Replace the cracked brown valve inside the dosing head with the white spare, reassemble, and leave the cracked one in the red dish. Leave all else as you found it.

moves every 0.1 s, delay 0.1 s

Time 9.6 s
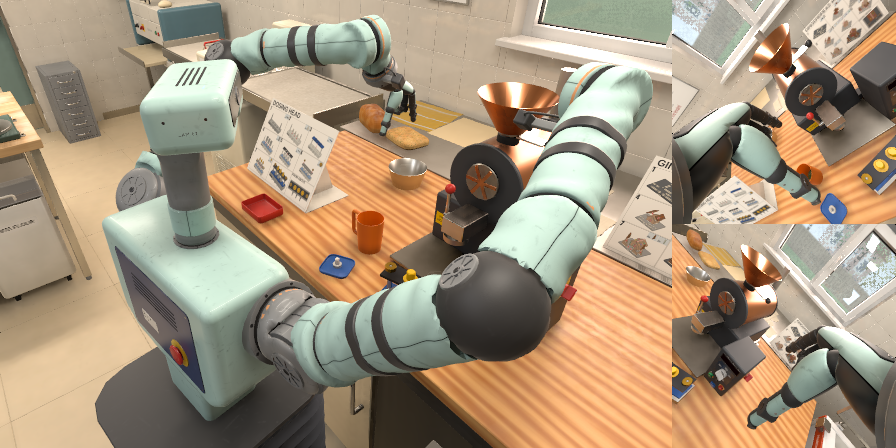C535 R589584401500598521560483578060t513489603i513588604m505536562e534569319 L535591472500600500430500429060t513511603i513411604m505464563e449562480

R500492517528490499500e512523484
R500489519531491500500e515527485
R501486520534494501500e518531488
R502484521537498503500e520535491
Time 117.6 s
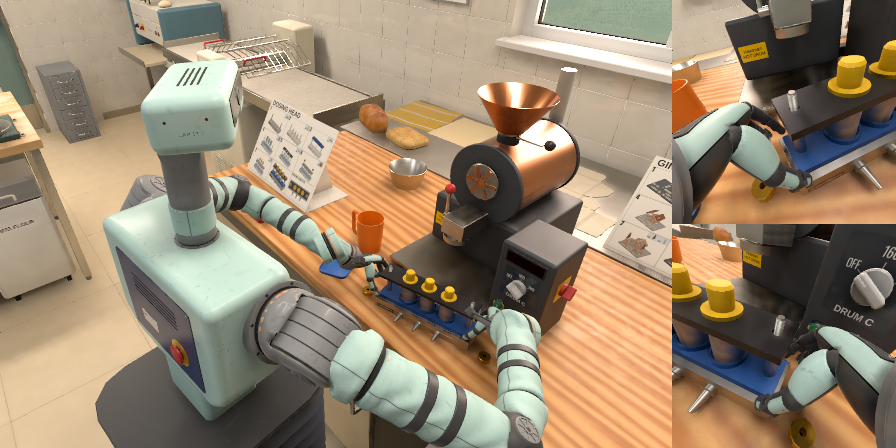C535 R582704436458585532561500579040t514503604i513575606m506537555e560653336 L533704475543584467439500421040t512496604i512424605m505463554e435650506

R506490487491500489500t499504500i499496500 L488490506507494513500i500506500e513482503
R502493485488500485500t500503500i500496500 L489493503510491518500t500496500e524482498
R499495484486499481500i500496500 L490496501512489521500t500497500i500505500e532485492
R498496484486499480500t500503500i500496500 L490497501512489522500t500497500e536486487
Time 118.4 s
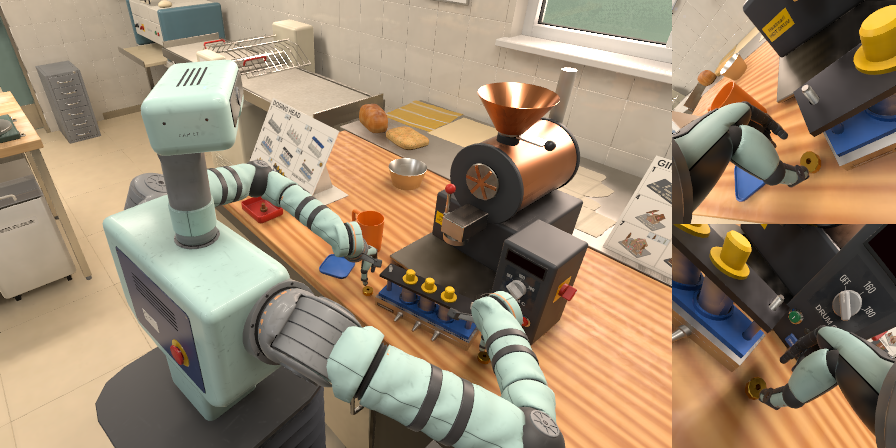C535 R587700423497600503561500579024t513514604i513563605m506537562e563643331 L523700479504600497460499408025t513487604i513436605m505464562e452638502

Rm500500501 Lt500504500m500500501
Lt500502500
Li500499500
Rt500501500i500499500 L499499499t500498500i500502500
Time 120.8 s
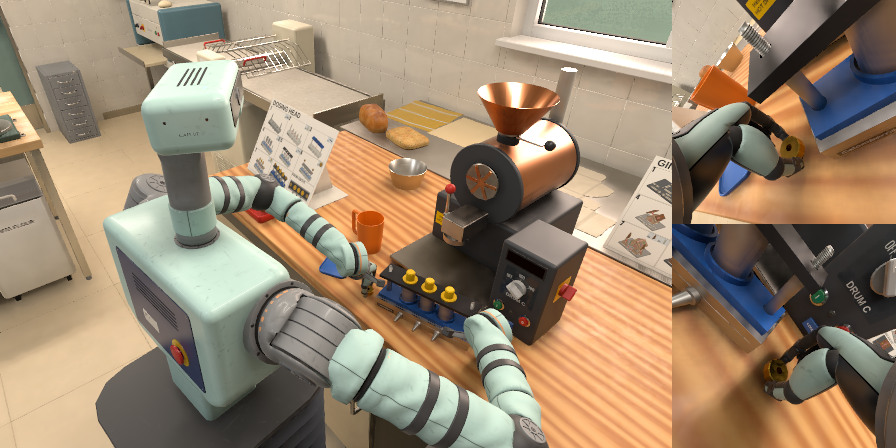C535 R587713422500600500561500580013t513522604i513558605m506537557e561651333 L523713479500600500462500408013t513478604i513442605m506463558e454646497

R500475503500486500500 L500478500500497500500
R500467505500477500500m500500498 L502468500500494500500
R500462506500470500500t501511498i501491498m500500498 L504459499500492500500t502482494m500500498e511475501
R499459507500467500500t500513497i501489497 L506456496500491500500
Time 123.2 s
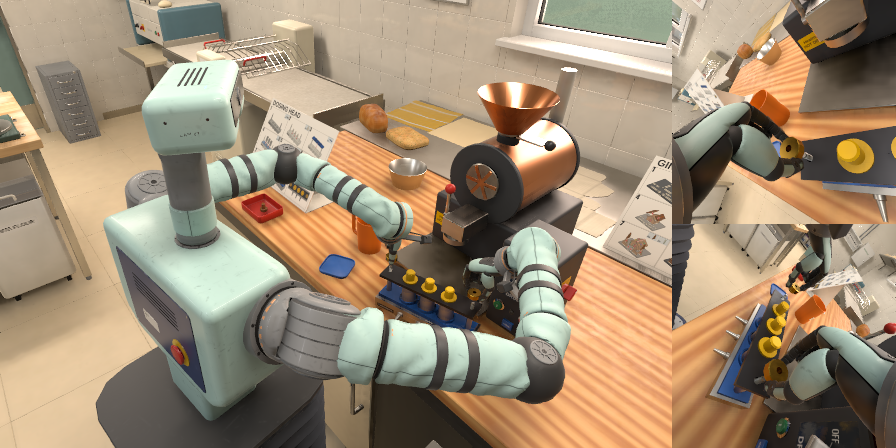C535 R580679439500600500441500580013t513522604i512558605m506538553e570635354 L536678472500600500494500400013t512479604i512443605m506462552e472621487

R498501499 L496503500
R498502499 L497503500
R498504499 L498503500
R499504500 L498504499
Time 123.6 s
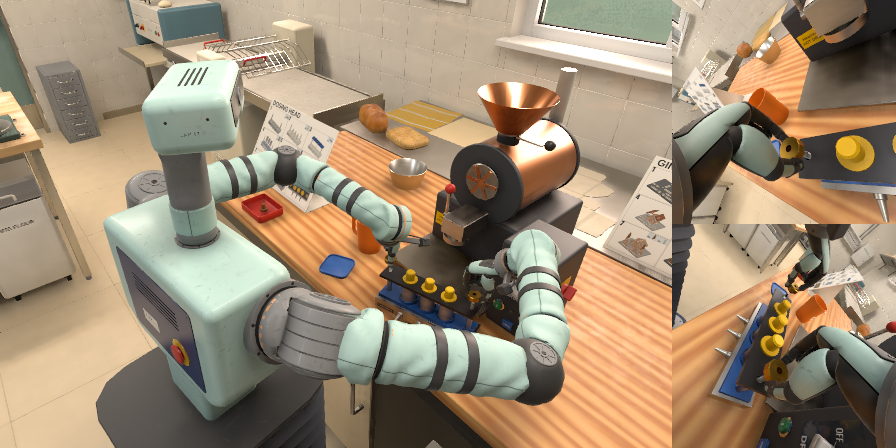C535 R580680438500600500441500581013t513522604i512558605m506538553e569636353 L535681472500600500494500400013t512479604i512443605m506462552e471622487

R499503500 L499503499
R499502500 L499502500
hold
R498499500 L498500501
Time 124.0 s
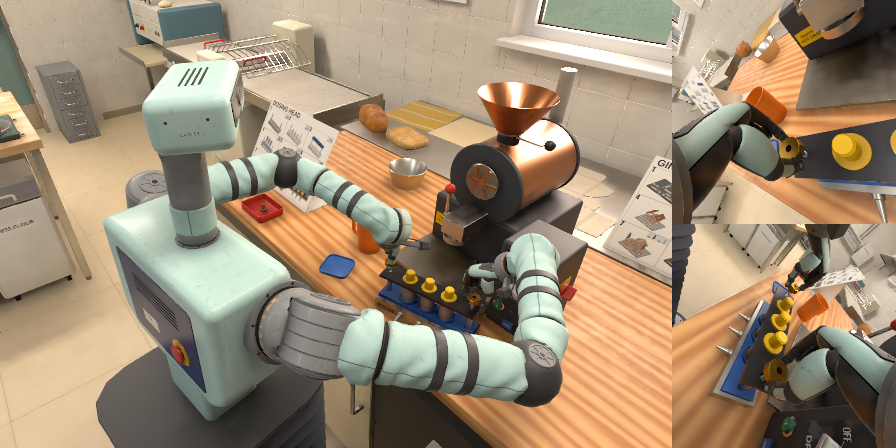C535 R580682438500600500441500580013t513522604i512558605m506538553e569637354 L536683472500600500494500400013t512479604i512443605m506462552e472624487

R497499500
R497499500 L497499500
R498499499 L497499499
R498499499 L498500499
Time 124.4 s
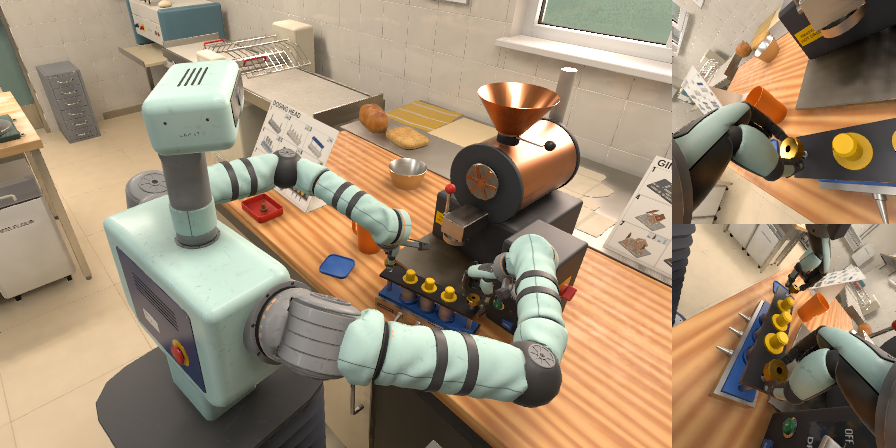C535 R580683438500600500441500580013t513522604i512558605m506538553e569637354 L535683472500600500494500400013t512479604i512443605m506462552e471624487

R499499499 L499500498
hold
R499500500 L499499500
R499501500 L499501500
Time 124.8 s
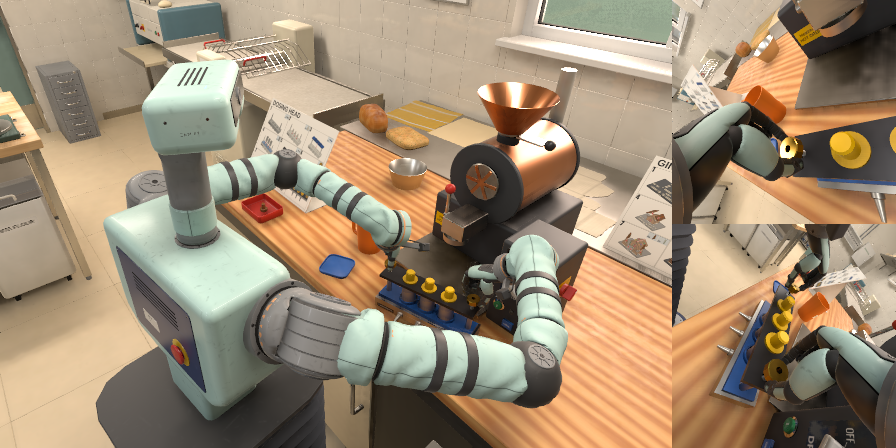C535 R580683438500600500441500580013t513522604i512558605m506538553e569637354 L535683472500600500494500400013t512479604i512443605m506462552e472624487

R498502500 L498502500
R498503500 L497502500
R498502500 L497502500
L498501500
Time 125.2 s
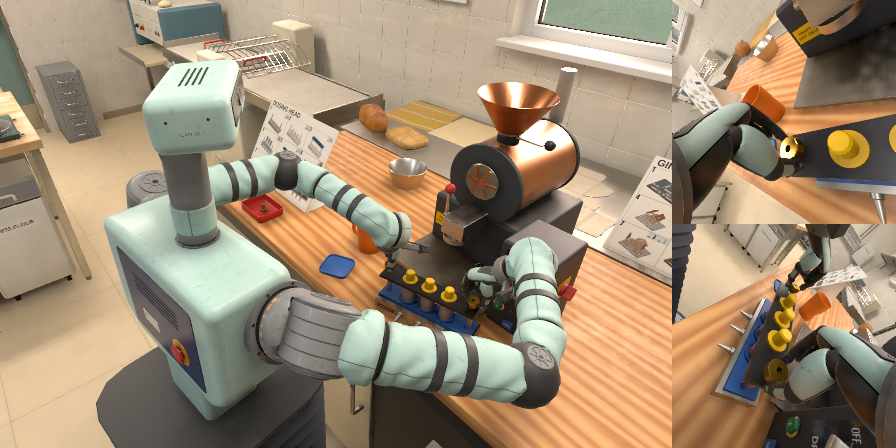C535 R580685438500600500441500580013t512522604i512558605m506538553e569638354 L536685472500600500494500400013t512479604i512443605m506462552e472625487

hold
hold
Rt501517495 L498499500
R497498500500504500500 L499499500500504500500
R497498500499525500500 L499499500500524500500
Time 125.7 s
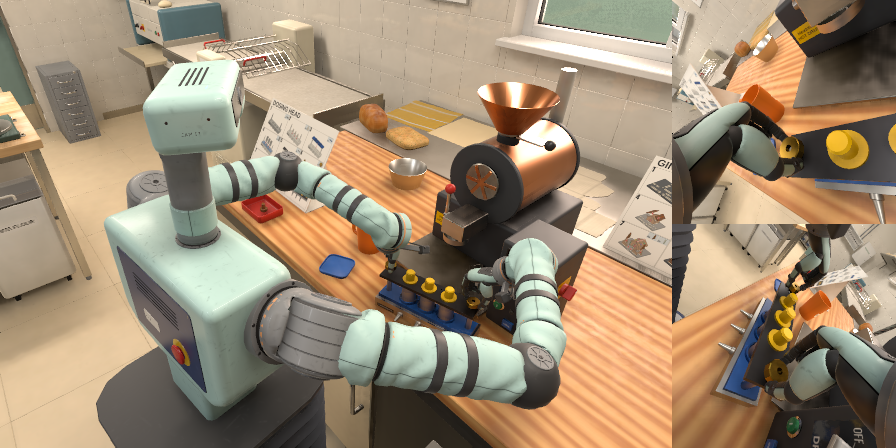C535 R580685438500600500441500581013t512522604i512558605m506538553e569639354 L536685472500600500493500400013t512479604i512443605m506462552e472626487

R498498500499547499500 L499499500500546500500
R498498500500555499500 L498499500500556500500t503483495i503516495
R497498500501556500500 L498499500500557499500
R497498500501556500500 L498499500499556499500
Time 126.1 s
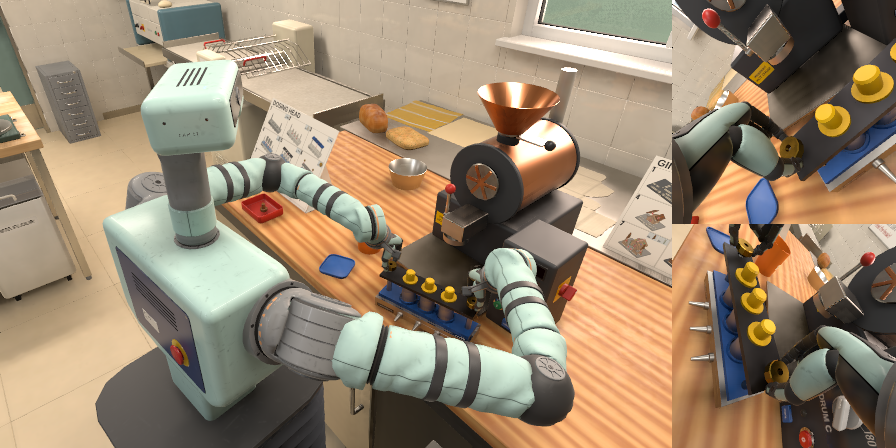C535 R580685438500600498506502600013t510522604i512558605m506538553e569634345 L536685472499600500432499426013t513478604i512442605m506462552e461632497

R498498501501556499500t505517495i503484495e500508510 L498499500499557500500
R498497501501556499500 L498499500500557499500
R498497501501556499500 L498499499499556499500
R498497501500555498500 L498499500499555499500
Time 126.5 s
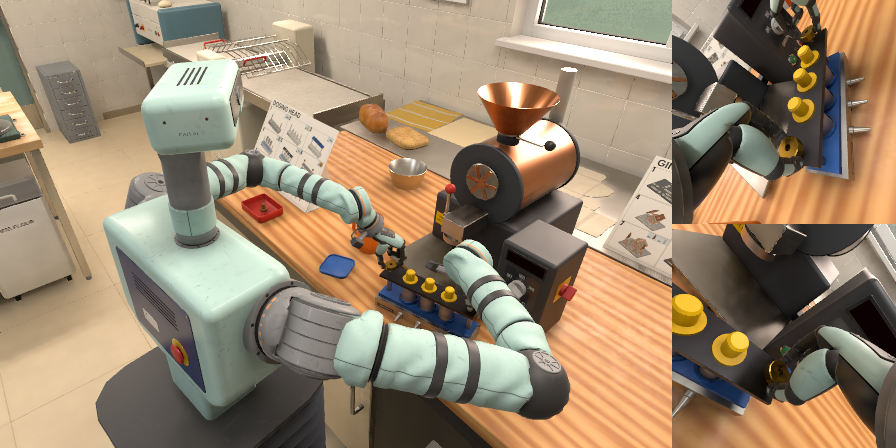C535 R580685438498600499579502561014t510521604i513557605m506538553e569635348 L536685472499600501400499503013t513477604i513441605m506462552e448633506

R498497501500554498500 L499498501499554499500
R498497502500541498500t503509498i501492498 L499498500499541499500t500492498i501509498
R498497502499519498500t499500500i499500500 L498499499499520499500t499500500i499500500
Rt500499500i500501500 Lt499501500i500499500
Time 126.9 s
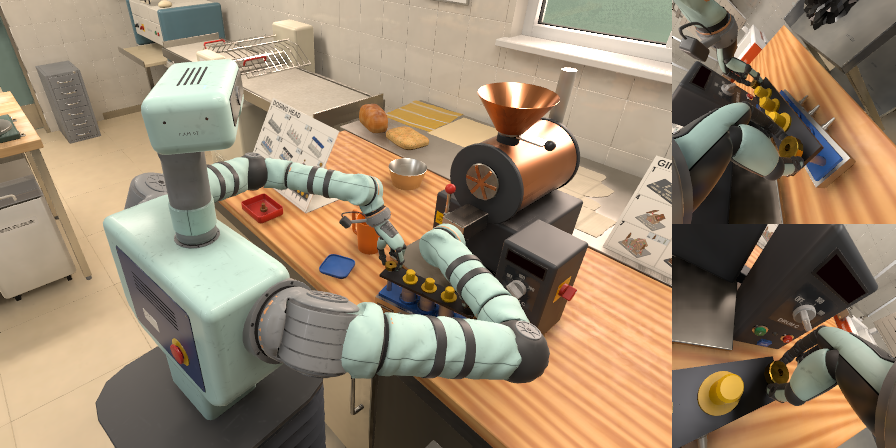C535 R580685438500600500600500499015t509521604i513558605m506538553e569638364 L536685472500600500424500565013t513478604i512441605m506462552e448635505

R499498500500501500500t501499500i500501500 L498499499500500500500t500501500i501499500
R499498500500488500500t501498500i500502500 L499499500500487500500t500502500i501498500
R499498500500466500500t501498500i500502500 L499499500500466500500t500503500i500498500
R499498499500452500500t501497500i501503500 L498498499500452500500i500497500e495487506
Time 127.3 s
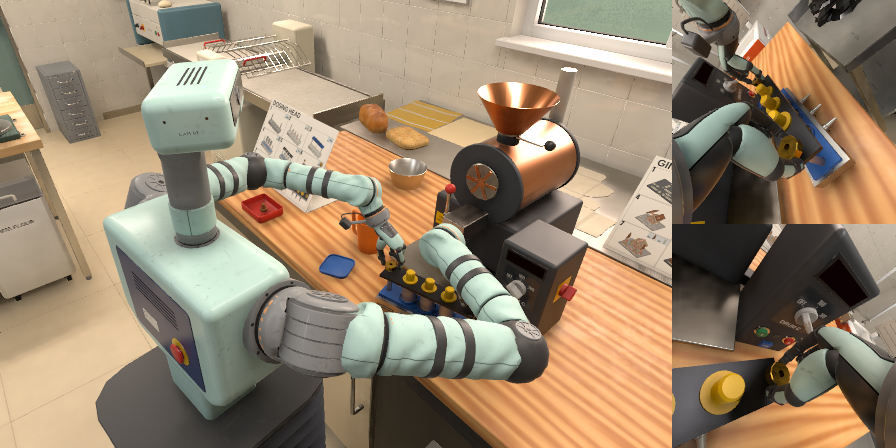C535 R580685439499600500599501512018t509518604i513560605m506538553e569638363 L536686472499600500416499554017t512480604i513438605m506462552e448635505

R499498498500447500500i501501500 L498498498500448500500
R499498499501446500500t502498500i500501500m500499504 L499498499500447500500t500502500i500499500m500500501
R499498500501445501500m500500505 L500498499501445499500t500502500i500501500m500501505
R500498500501444501500t502499500m500500505 L500498500501444499500t500502500
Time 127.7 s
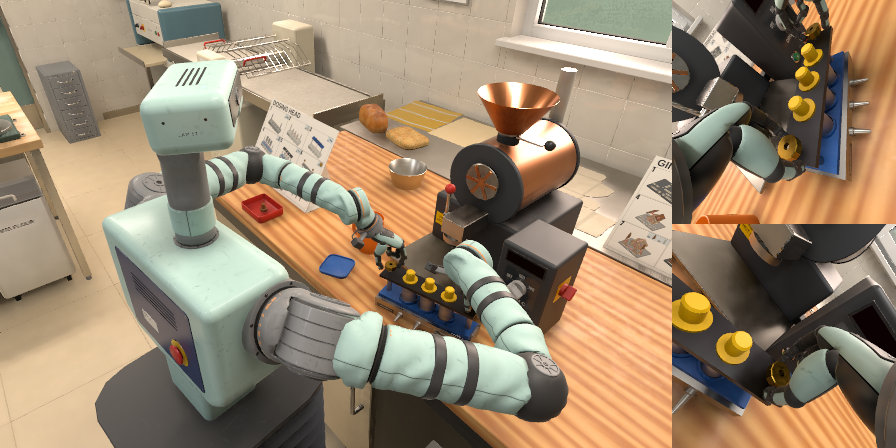C535 R579685438500600498560501580021t511516604i513562605m506537555e569636347 L535686472499600499403499477020t512482604i513436605m506463553e448631506

R500498500501445501500m500500505 L500498501501444500500m500500505
R500498500501445501500t501500500i500501500m500499504 L499498500501444501500m500500505
R500497501501443501500m500499504 L498498500501443501500m500500505
R499497501501444501500t501502500i500499500 L499498500502445501500t500498500i500502500
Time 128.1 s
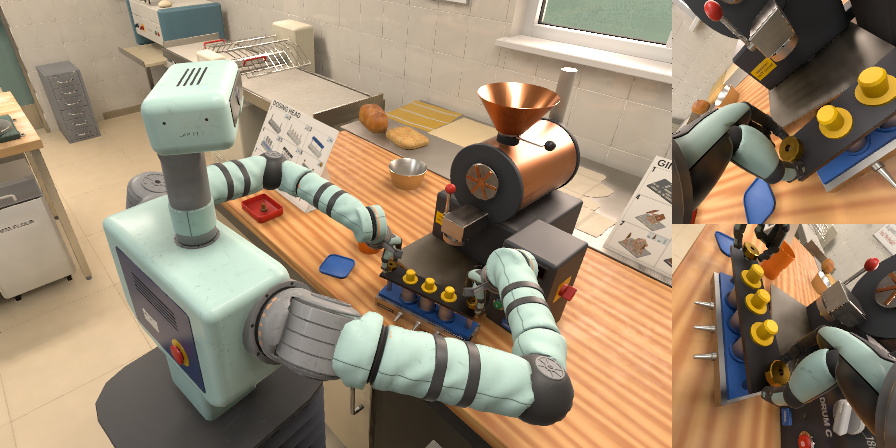C535 R580686438501600498480502598022t512515604i513563605m506537561e569634345 L536686472500600498454498411021t512484604i513437605m506463560e462630496

R497497501501464501500t501508500i500493500 L499498499502464501500t500493500i500507500
R497497501501487501500t500506500 L498497499t500497500i500505500
Ri500496500m500500499 Lt501494499i501505499m500500499
Rt500510498i501491498m500500498 Lt502489497i502510497m500500497
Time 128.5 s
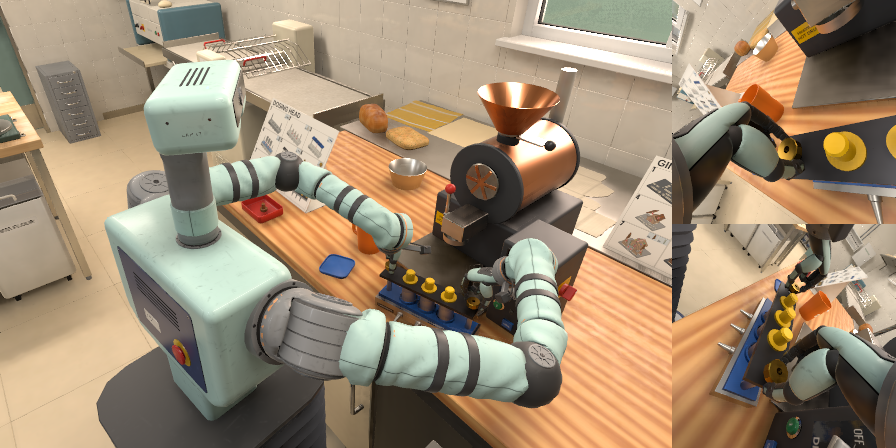C535 R580685439500600500440500580015t513519605i513559605m506536562e569638354 L536686472500600500495500400016t512481604i513441605m506463562e472626486

Rt502517495i502485495m500500497 Lt502483496i502515496
R498498499500503500500i502486496m500500497 L498498500500503500500m500500497
R498498499499523500500t502518495i502484496m500500497 L498498500500522500500t501483496i501515496m500500497
R498498499499546500500t503518495m500500497 L498499500500545500500
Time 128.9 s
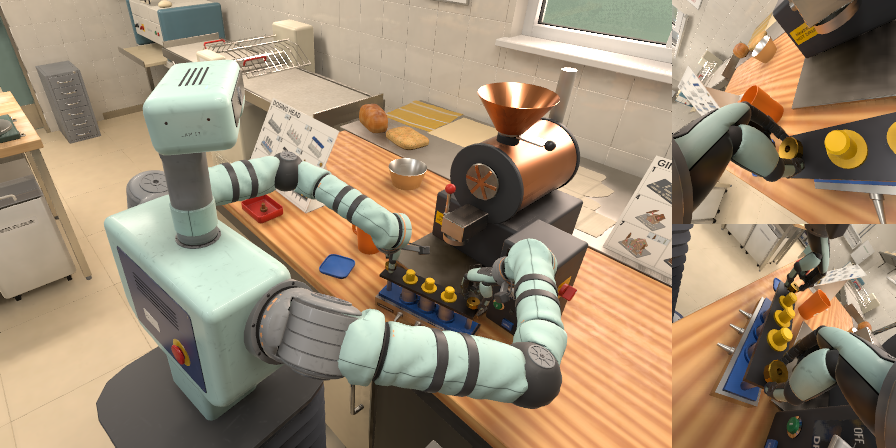C535 R580685439500600500446500584013t512521604i513557605m506536559e569638354 L536686472500600500488500401013t513479604i513443605m506463559e472626487

R497498499500554499500t503517495i502484495 L497499500500554500500i502515495m500500497e464516532
R497498500501554499500i502483495m500500497 L497498500500554499500
R497498501501553500500 L498499500499554499500
R497498501501553500500 L498499500499554500500t499485495i503517495m500500498
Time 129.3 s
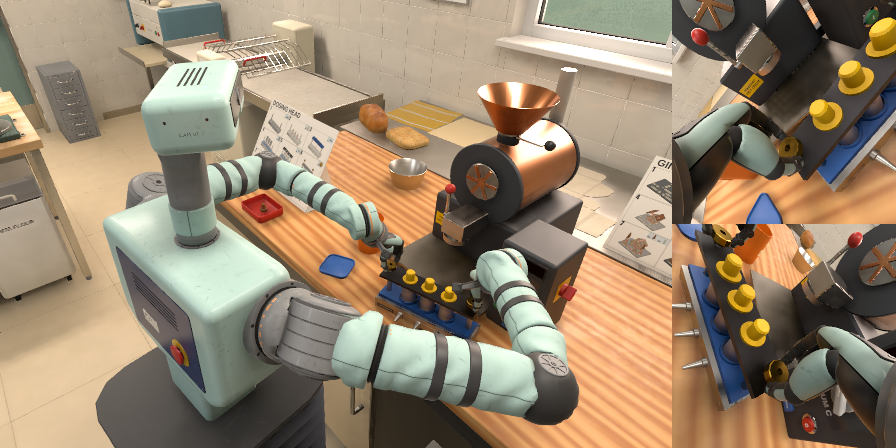C535 R580685438500600498522501597013t512521604i512557605m506536556e569632344 L536686472499600500421500439013t514478604i512442605m506463556e458632499

R497498501501554499500i503484495m500501498 L498498500500554500500
R498498501501554499500 L498498501499554499500
R498498501500554499500 L498499501498554499500t499485496m500499499
R497498501500554499500 L498498501499553499500
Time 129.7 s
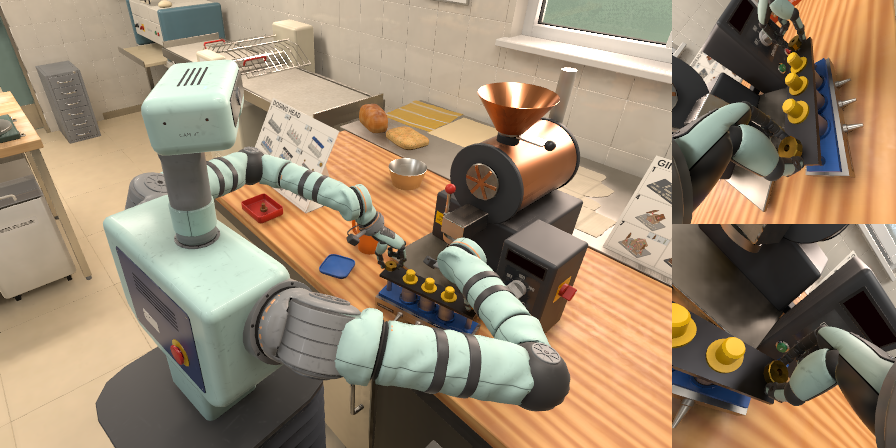C535 R580686438499600500587501550014t511521604i513557605m506537553e570634350 L536686472499600501401499517012t513477604i513441605m506463554e447632506

R498498502500548499500t503513497i501489497 L499498501499548499500t500490498i501512497
R498497502499528498500t501504499i500497499 L499498500499528499500t500497499i500504499m500501500
R498497502499509499500t501500500i500501500 L498498500499509500500t501500500i500499500
Rt501499500i500501500 Lt500501500i500498500
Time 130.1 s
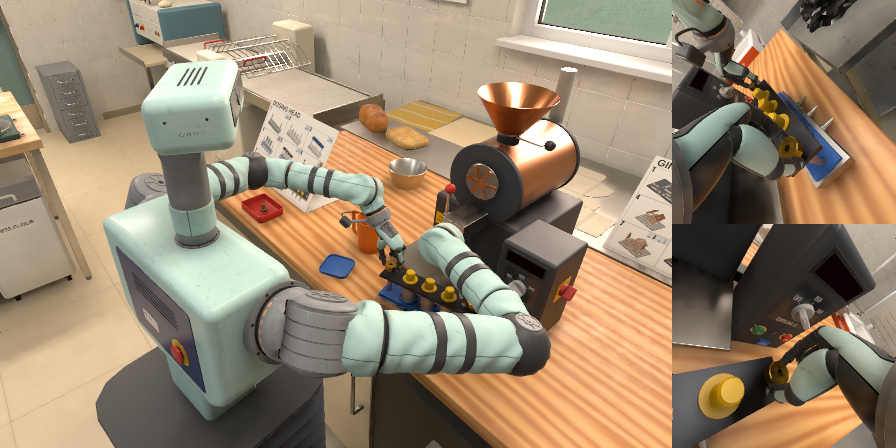C535 R580685438500600500600500497015t510520604i513558605m506537553e569635365 L536686472500600500425500566014t513478604i513441605m506463553e449635505

R499498500500495500500t501498500i500501500 L499499499500495500500t500502500i501499500
R499499500500476500500t501498500i501502500 L499499500500476500500t500503500i501498500
R498499499500458500500t501497500i501503500 L498499500500458500500t500503500
R498498498501451500500t500497500i500502500 L498498498500451500500i500498500e497492503
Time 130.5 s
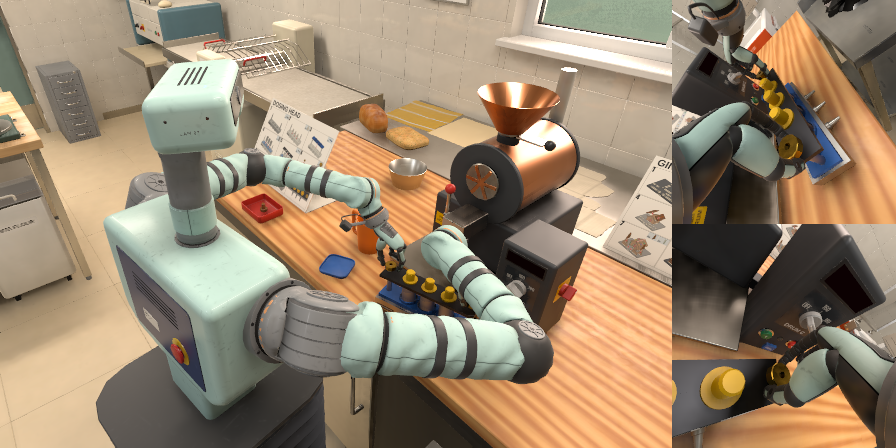C535 R580686439499600499598501522019t511518604i513560605m506537553e569636362 L536686473499600500411499545017t513481604i513438605m506463553e448633506

R499498498501449500500t500498500m500499502 L498498497500450499500t500502500m500500501
R500498499501447500500t501499500i500501500m500500505 L500498498500448499500i499500500m500500502
R500499500501445500500i500501500m500499506 L500498500500445500500m500500504
R500499500501445501500m500500505 L500498501501445500500t500501500m500500505
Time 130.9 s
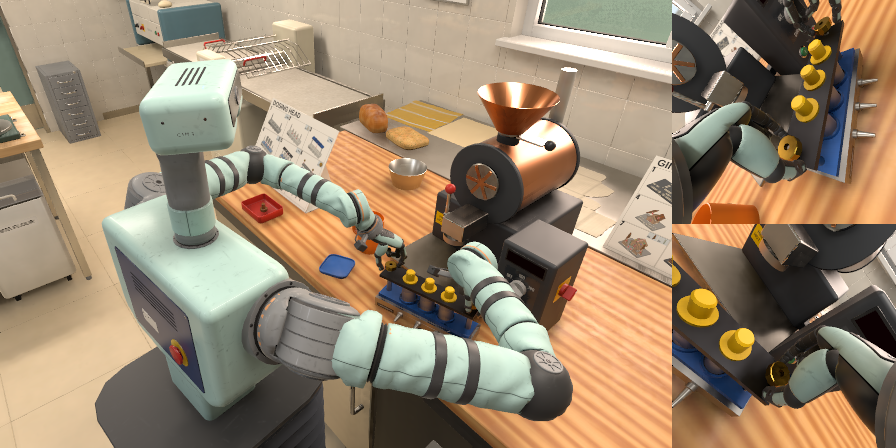C535 R579685438500600498553501585021t512516604i513562605m506537556e569634346 L535686472499600499405499469020t513483604i513437605m506464555e449631505

R500498500501446501500m500500504 L500499500501445500500t500501500m500500505
R500497500501446501500 L499499499501445500500m500500504
R499497500501444501500m500500502 L498498499501444501500m500500503
R497497501501449501500t501504500i500497500 L498497500501450501500t499497500i500504500
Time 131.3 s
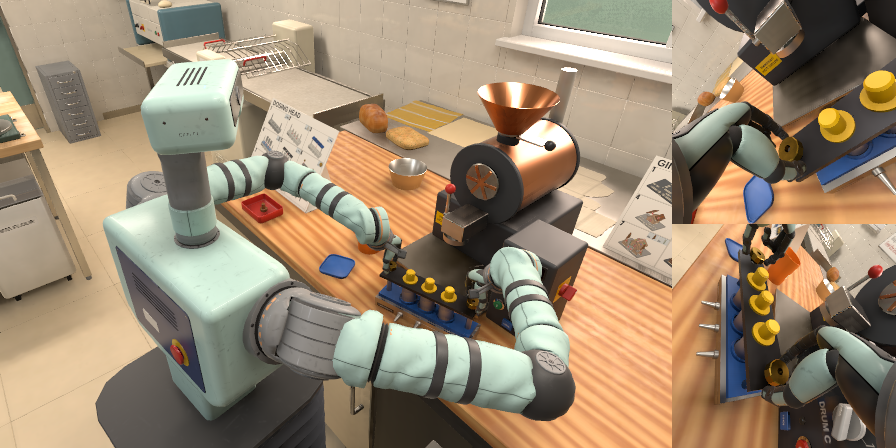C535 R580686438501600499473502596021t512516604i513563605m506537561e569633346 L536686472501600498460499408020t513483604i513437605m506464560e463629495

R497498501501471501500t501509500i500491500 L498497500502472501500t499491500i500509500
Rt501502500i500499500 Lt500498500i501502500
Rt500505499i500495499m500500499 L497498499500499501500t501493499i501506499m500500499
R497498500t501511497i502489497m500500497 Lt502487497i502511497m500500497
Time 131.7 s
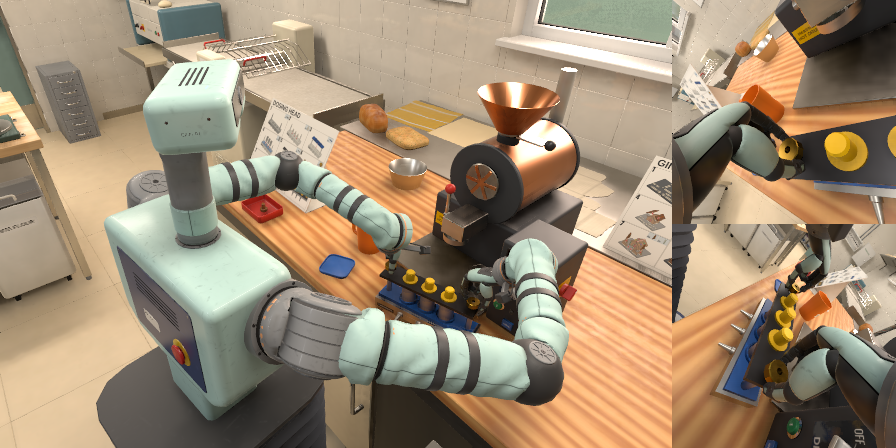C535 R580685438500600500440500580016t513519604i513560605m506537562e569636354 L536686472500600500495500400016t512481605i513441605m506464562e472625486

Rt501517496i502484496 Lt501484495i501515495
R498498500500507500500t502516496m500500497 L498499500500508500500t501485496m500500497
R498498500499530499500t502517496i502484496m500500497 L498499500500530500500t501482495i502516495m500500497
R498498499499550499500 L497498500500549500500
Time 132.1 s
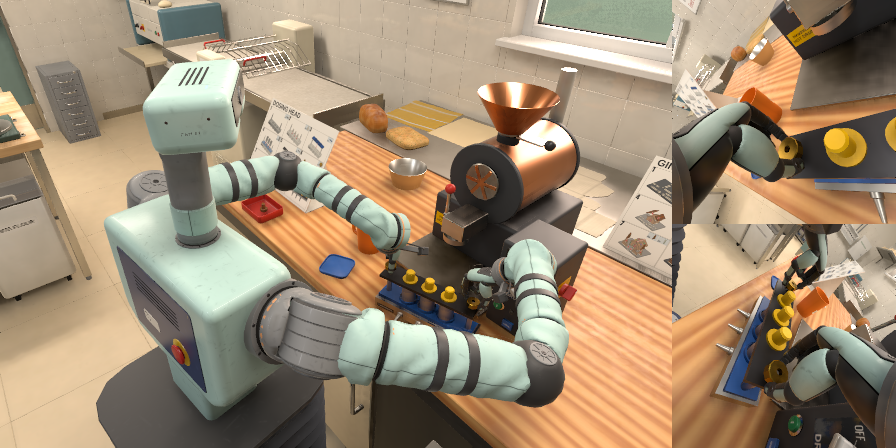C535 R580686439500600499450501586014t512521604i513557605m506537559e569636353 L536686472500600500483500401013t513480604i512443605m506464558e471626487

R497498499501555499500m500500497 L497498500500554499500m500500497
R497498500501553500500i502484495 L498499500500554499500
R498498500501553500500 L498499500499554500500
R498498501501553499500t505517495m500500498 L498498500499554500500t500484495m500499498
